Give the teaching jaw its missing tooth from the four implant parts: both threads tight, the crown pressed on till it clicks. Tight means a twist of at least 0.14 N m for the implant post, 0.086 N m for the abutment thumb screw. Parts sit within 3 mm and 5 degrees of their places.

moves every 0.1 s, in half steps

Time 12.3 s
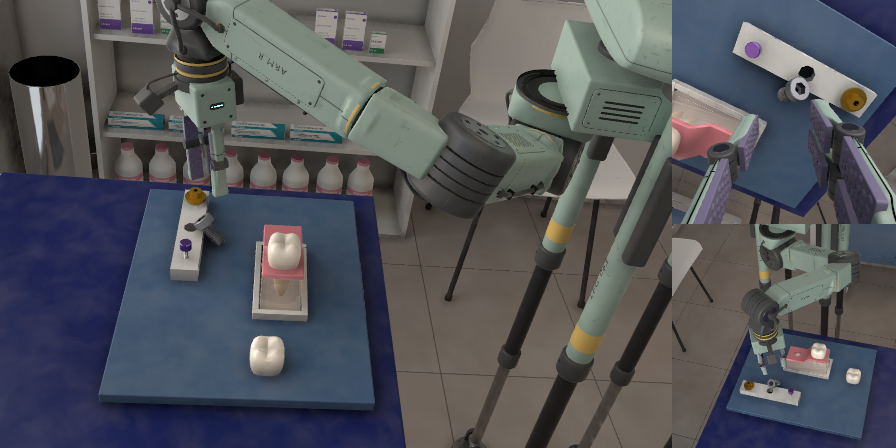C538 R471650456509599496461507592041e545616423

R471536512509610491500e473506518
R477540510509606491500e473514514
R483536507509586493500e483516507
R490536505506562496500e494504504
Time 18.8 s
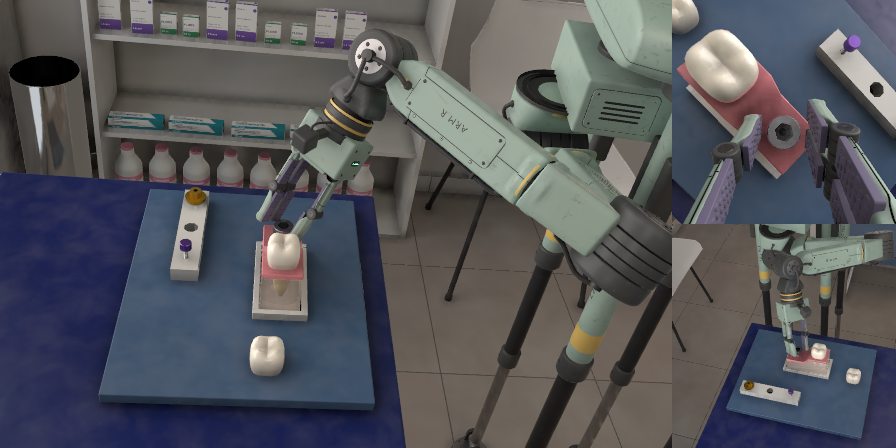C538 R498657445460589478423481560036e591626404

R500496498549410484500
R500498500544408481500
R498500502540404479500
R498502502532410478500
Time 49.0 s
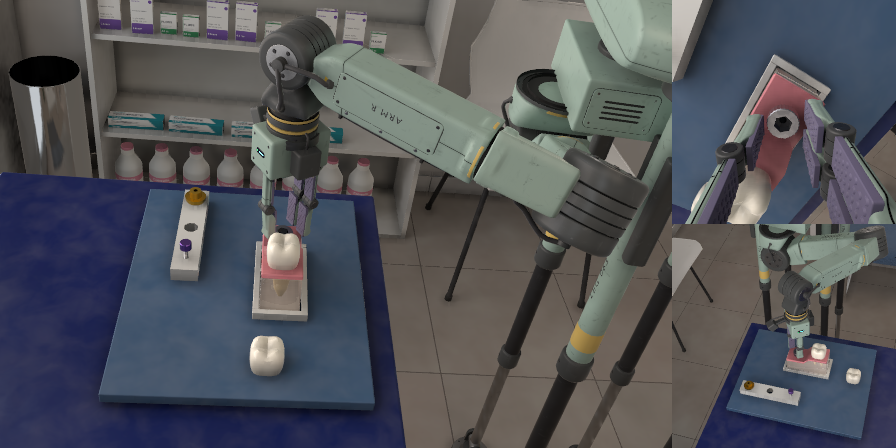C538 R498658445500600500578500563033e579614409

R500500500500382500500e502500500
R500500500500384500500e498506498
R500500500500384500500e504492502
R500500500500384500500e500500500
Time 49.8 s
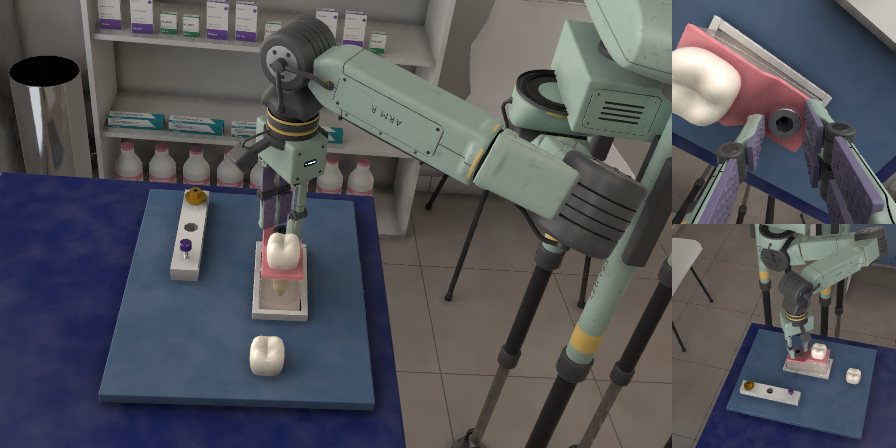C538 R498659445500600500436500577030e579615409

R500502500500480500500
hold
hold
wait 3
R500500500500500500470
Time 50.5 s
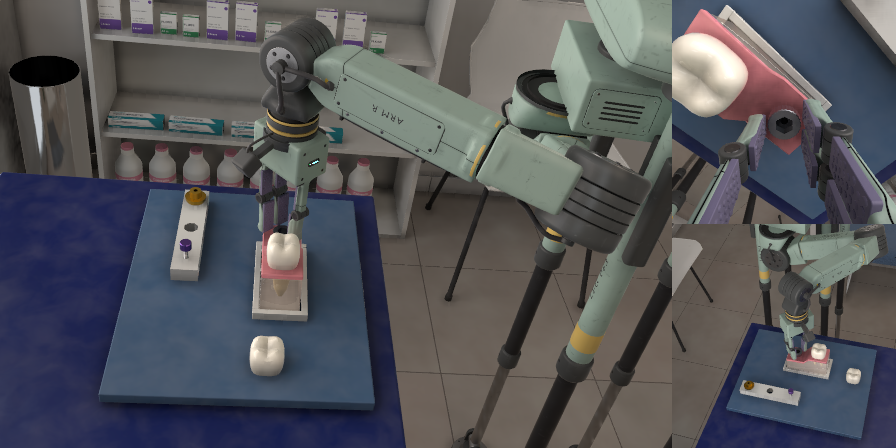C538 R498659445500600500430500571030e579614409

hold
hold
hold
hold
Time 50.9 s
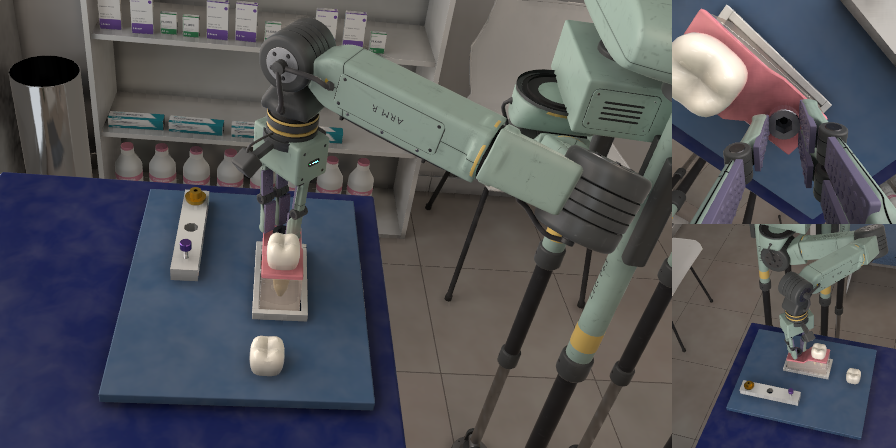C538 R498659445500600500430500571024e579614409

hold
hold
hold
R500500500500524500500
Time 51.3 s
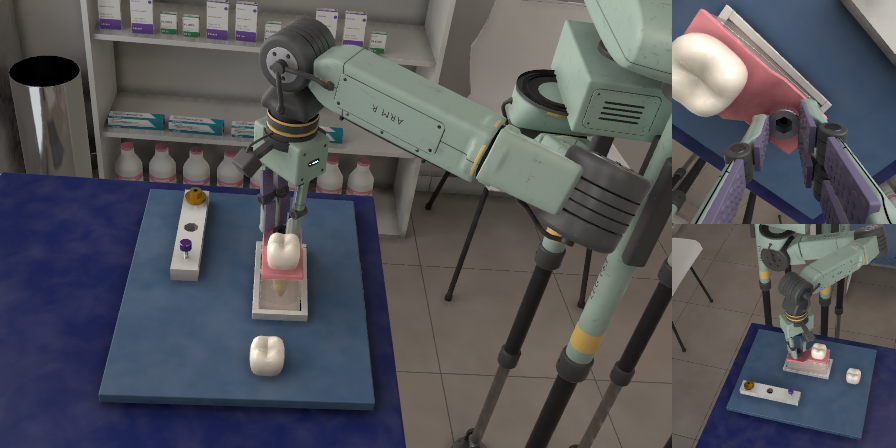C538 R498659445500600500430500571023e579614409

R500502500500568500500
R500502498500602500500
R502502498500616500500e487536489
R502502498500614500500e494516496
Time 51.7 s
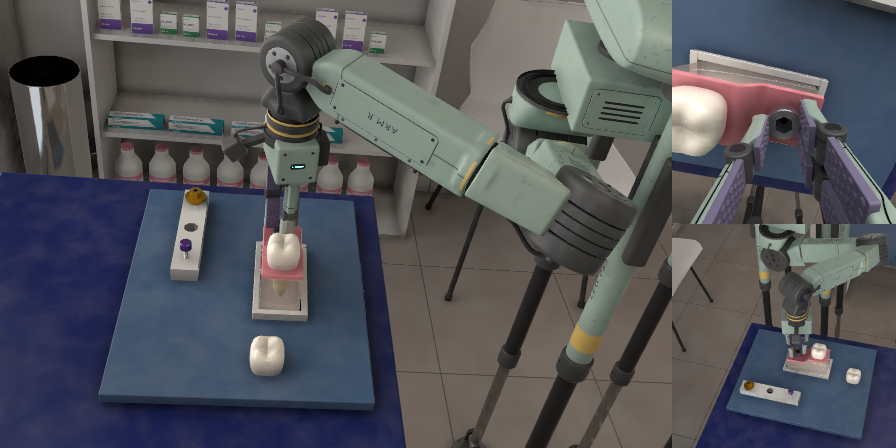C538 R498659445500600500485500599023e577620407

R500502498500616500500e498506498
R500502498500616500500e498502500
R500502498500614500500e500502500
R500502498500614500500e502500500
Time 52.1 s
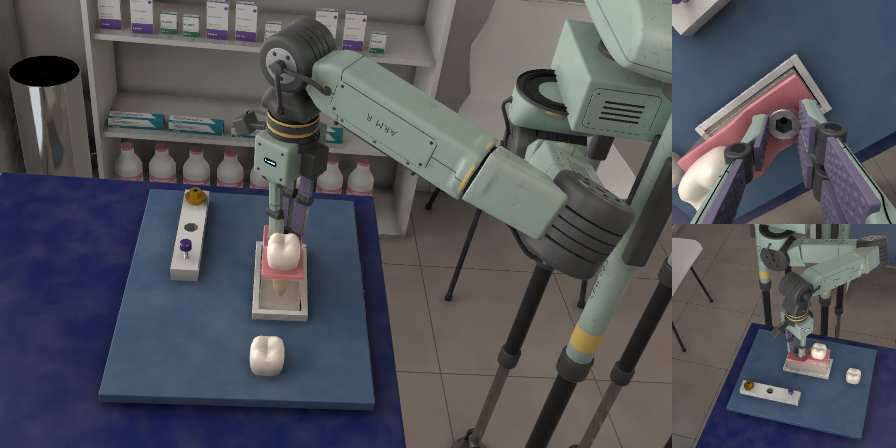C538 R498659445500600500564500577023e576621407

R500502498500614500500e500500500
R500502498500616500500e500500500
R498502500500616500500e500504498
R498502500500612500500e500500500
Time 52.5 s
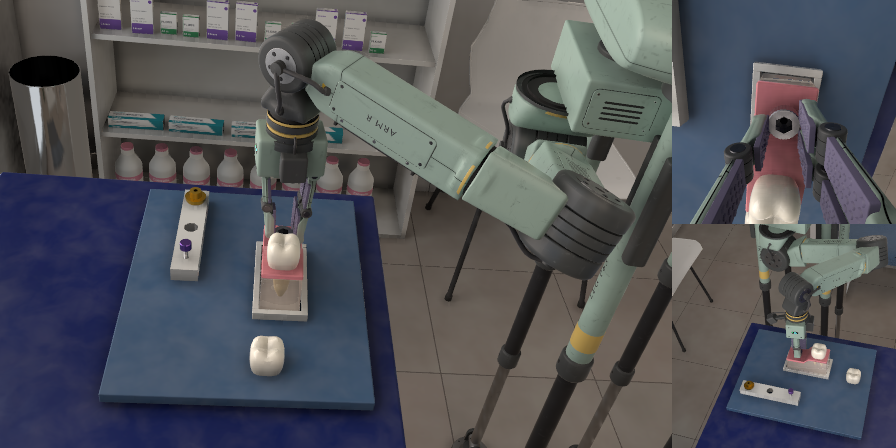C538 R498659445500600500600500505023e576621407

R498502500500612500500e500500500
R498502500500614500500e500500500
R498502500500616500500e500502498
R498502500500614500500e500500500
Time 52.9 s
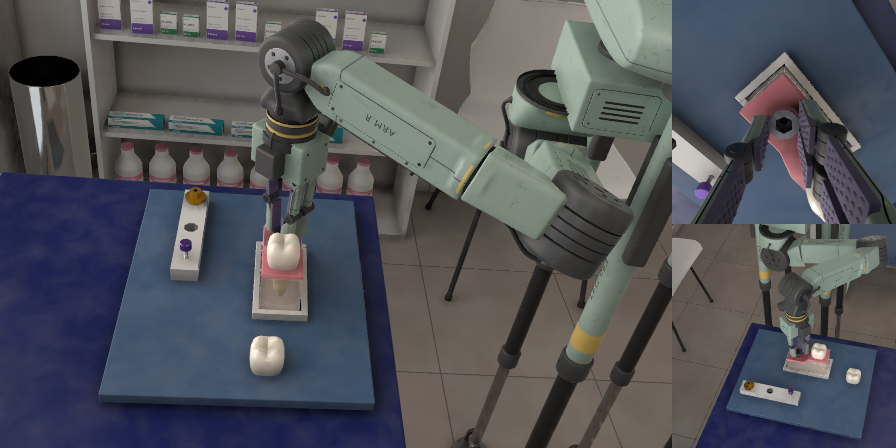C538 R497659445500600500571500430023e576621407

R498502500500616500500e500500500
R498502500500602500500e502494502
R500502500500578500500
R500502500500554500500
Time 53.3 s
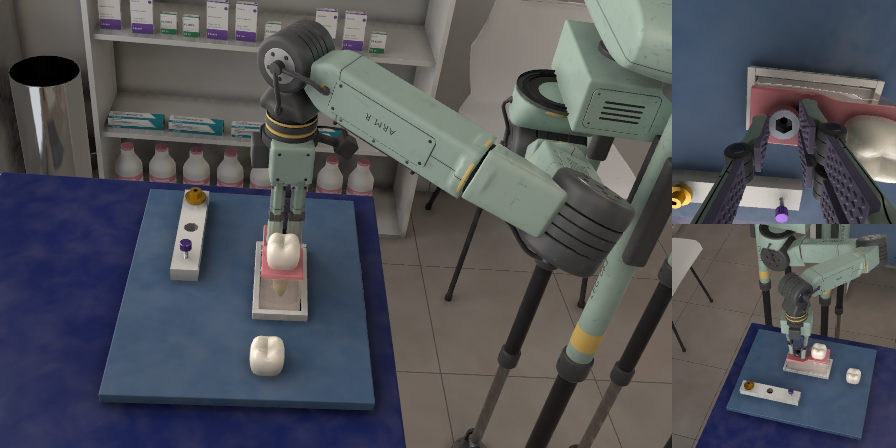C538 R497660445500600500509500400023e576621407

R500502500500536500500
R498500500500524500500
hold
hold
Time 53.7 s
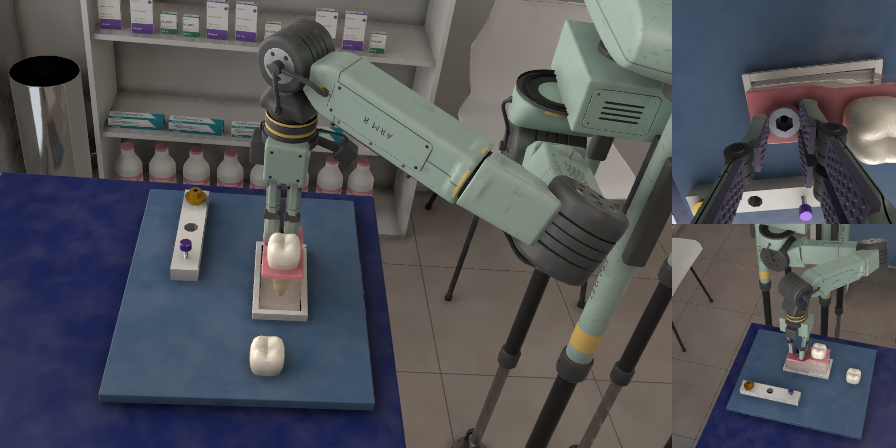C538 R497660445500600500492500400024e575623407

hold
R500500498500502500510
R500500498500502500506
hold
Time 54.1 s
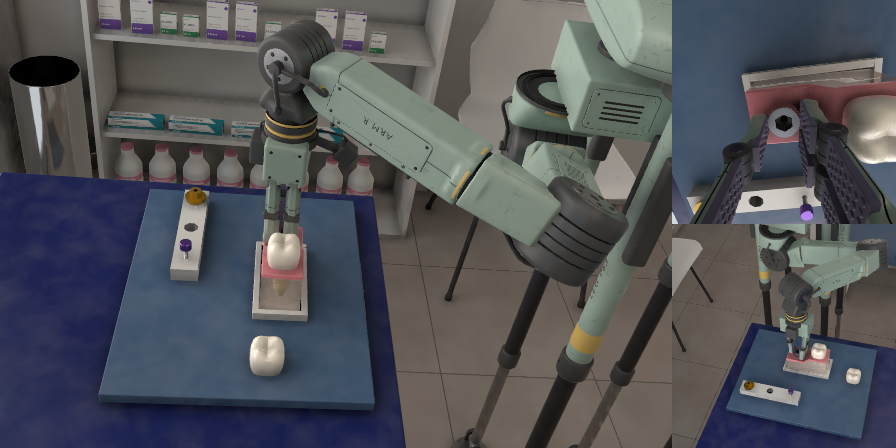C538 R497660445500600500491500400028e575623407

hold
R498488504500490500500
R493468508500470500500
R483460517500442500500e488448521
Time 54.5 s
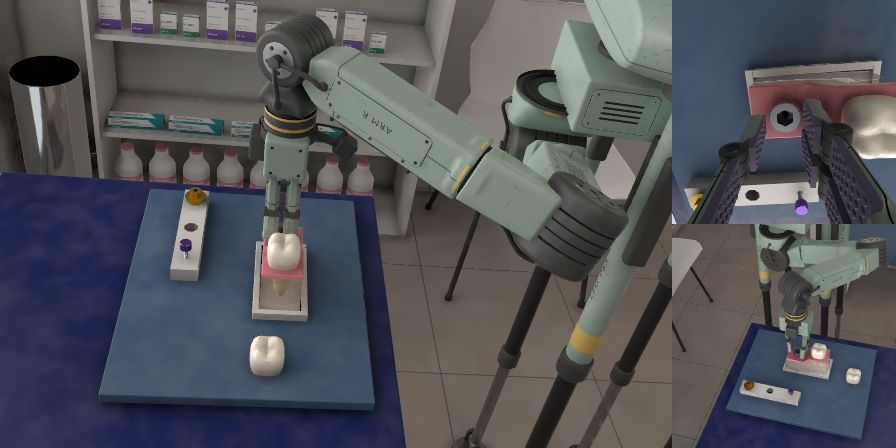C538 R497657445500600500501500400030e574621408

R468468526500412500500e478442528
R459482533500394500503e460468525
R457490537500384500500e454478525
R457494537500386500500e452490522
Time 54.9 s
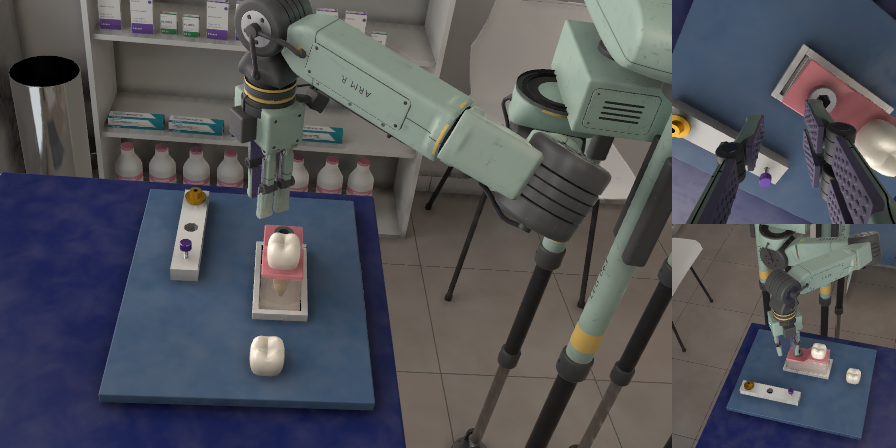C538 R489652452500600500566500425033e567612413

R455496537500384500500e454482527
R455502537500384500500e454492525
R455504537500384502500e456490525
R457508537500386502500e454502523
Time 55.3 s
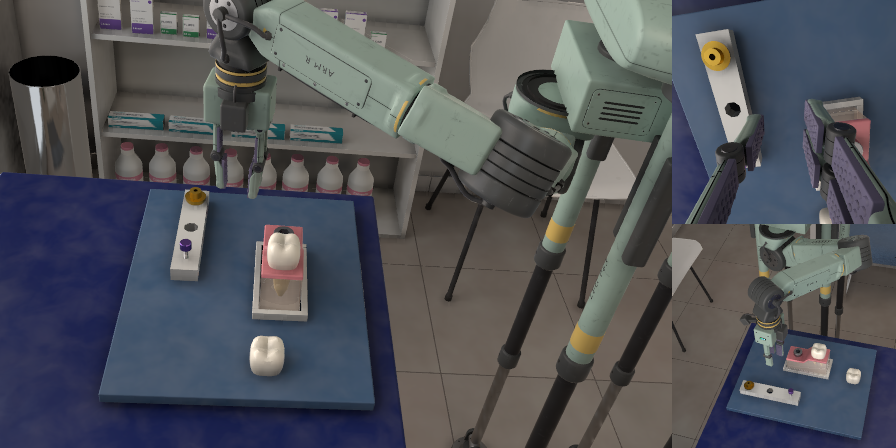C538 R480652460501600500600499499033e557610419

R457508537500384502500e454500525
R457512537500384500500e452512522
R457514535500384500500e456502527
R459522535500384500500e456510525
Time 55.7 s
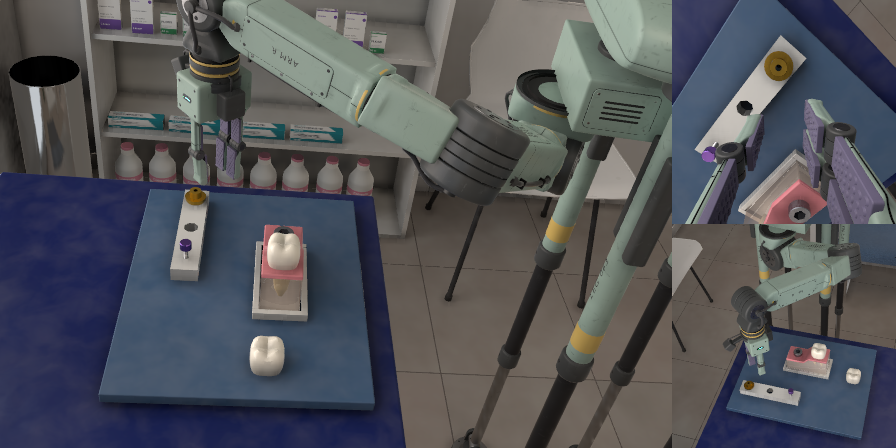C538 R471654467501600500567499574033e547611424

R461524533500386502500e462510521
R470530526500402502500
R481534515500426502500
R491528507500456500500e492514499
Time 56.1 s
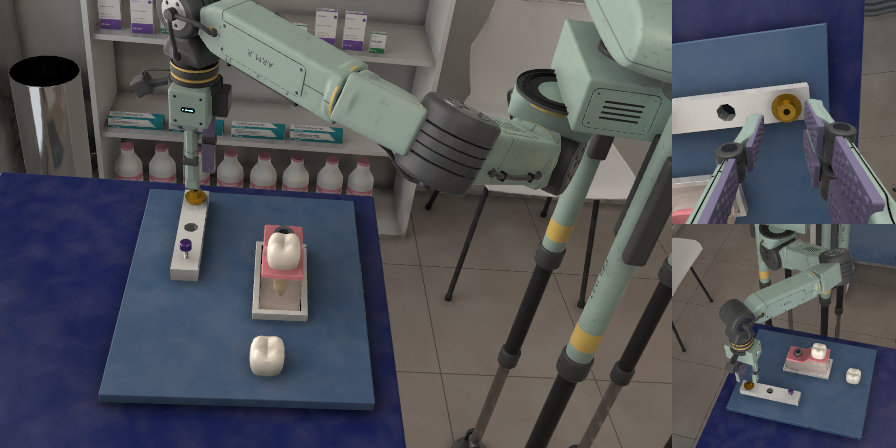C538 R464660473500600500503500600033e541612428

R498512502500482500500e494516496
R500502500
hold
hold
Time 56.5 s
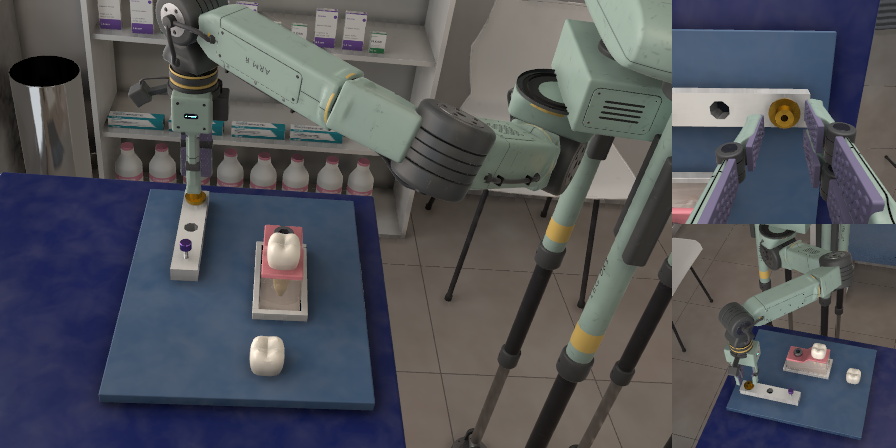C538 R464662473500600500495500600033e541614427

R500512500
R502522500
R502524500
R500518500
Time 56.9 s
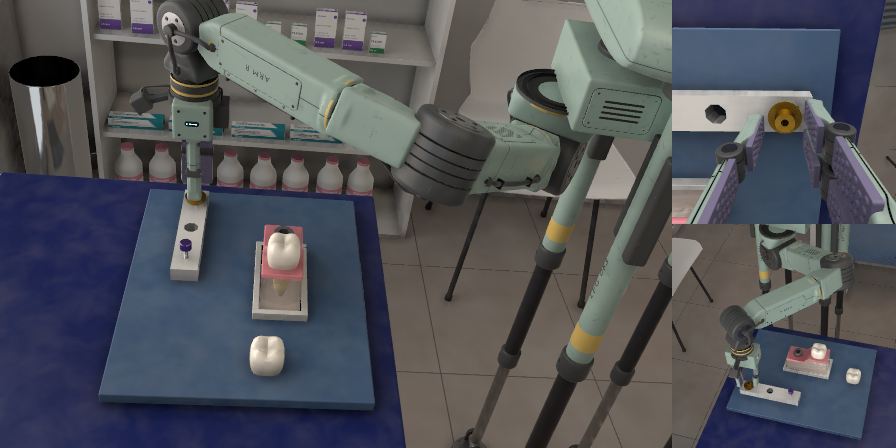C538 R464665473500600500496500600033e541615427

R500514500
R500510500
hold
hold
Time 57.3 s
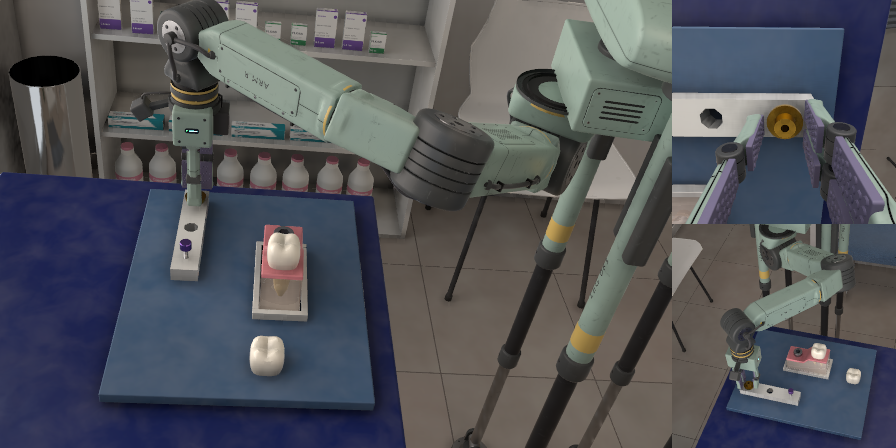C538 R464667473500600500496500600033e541616426

R500500502500500500467
hold
R500500500
hold
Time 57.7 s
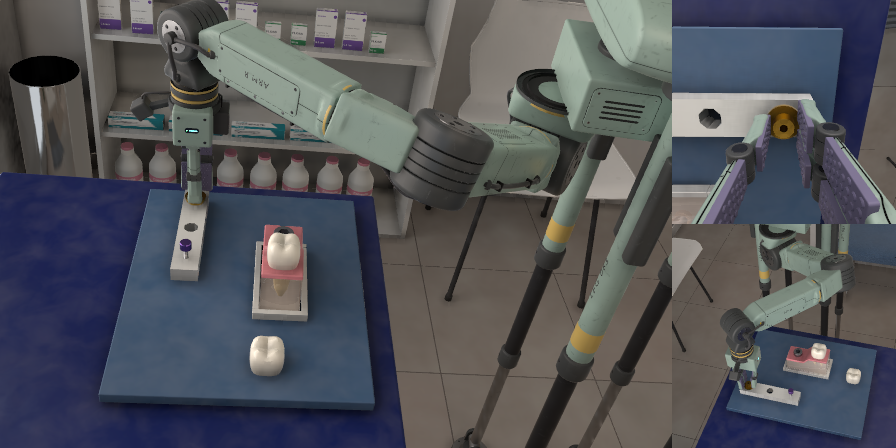C538 R464667473500600500496500600017e540616426

hold
hold
hold
hold
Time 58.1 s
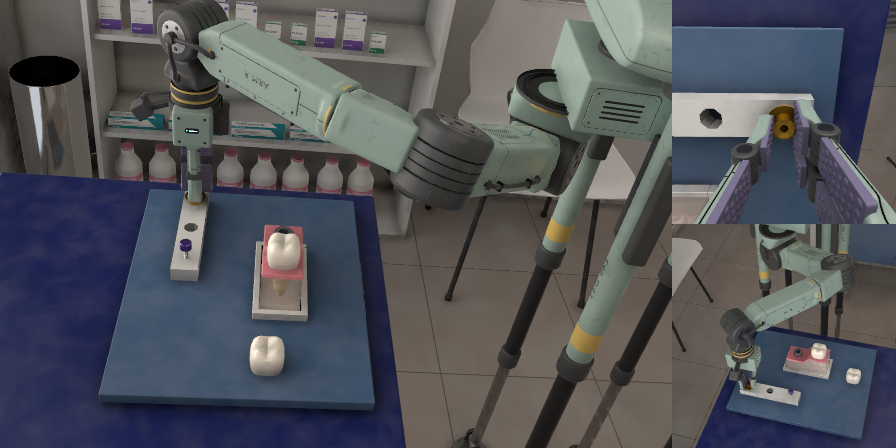C538 R464667473500600500496500600016e540616426

hold
hold
R502476500
R504452496
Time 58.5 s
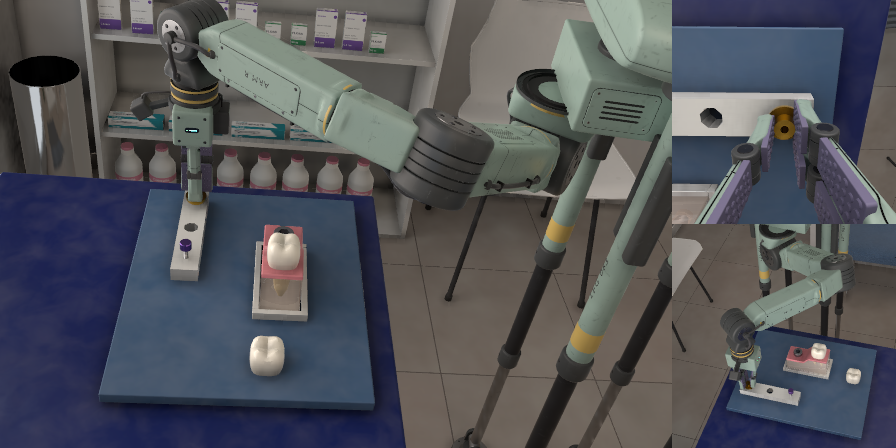C538 R464666473500600500496500600015e541616426

R521432484
R539426467
R558434452
R568448443500502500500
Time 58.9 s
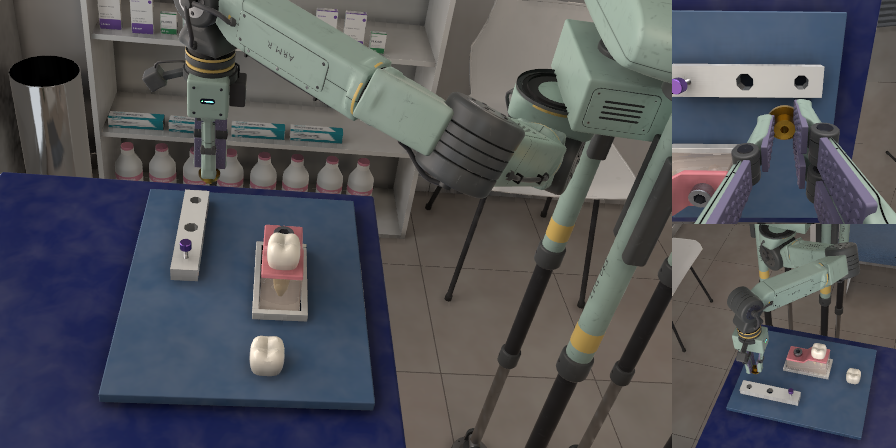C538 R472652467500600500496500600015e549609424

R575464437
R575472435500502498500e571512457
R573482439e559532456
R564492447e555530464
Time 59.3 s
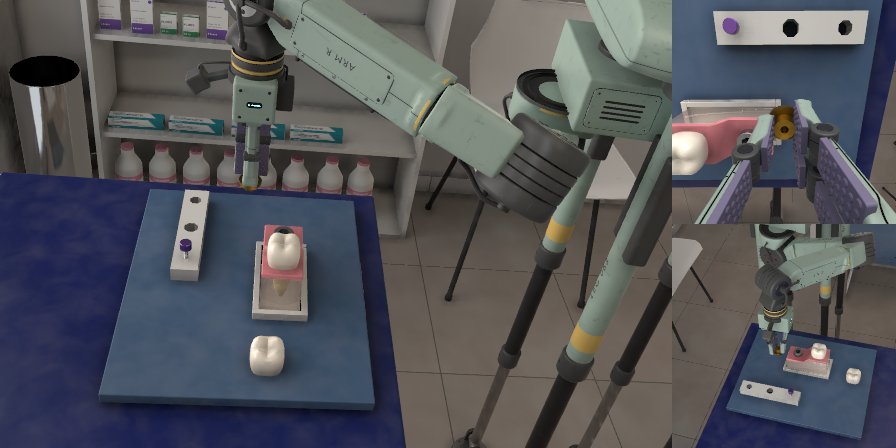C538 R487645454499600500497500600015e564611415

R556500452e556516474
R545506461e553500486
R532516472e539498491
R519520483
